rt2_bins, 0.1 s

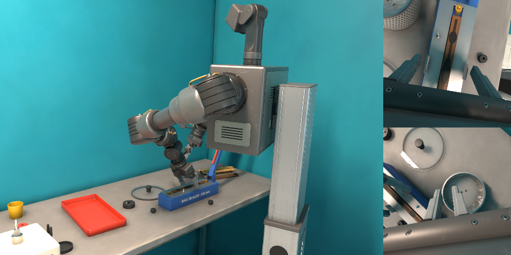R 472 -346 169, 36 27 -89, 60 -80 0, 20. L 376 -206 85, -16 -47 -87, -95 32 0, 97. Base. Camera -288 1141 656, 43 -88 -20, -89 -45 4

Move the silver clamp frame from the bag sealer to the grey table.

0 128 128 128 128 128 128 208 128 128 127 128 127 128 30 128 128 128
